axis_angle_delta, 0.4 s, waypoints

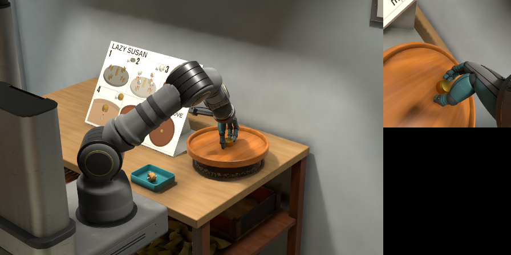R 570 24 74, 0 0 -100, 98 21 0, 44, tips 13 10 104, 20 68 106, 5 67 106. Base. Camera -805 -1039 917, 68 60 -42, 65 -76 -1

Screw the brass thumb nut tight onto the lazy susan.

position: 0.0 0.1 0.0; rotation: 0.03 0.01 1.00 3.6; gripper: 3.6; thumb: 0.0 0.7 -0.1; index: 0.0 -0.4 -0.1; middle: 0.0 -0.4 -0.1
base: 0.0 0.0 0.0
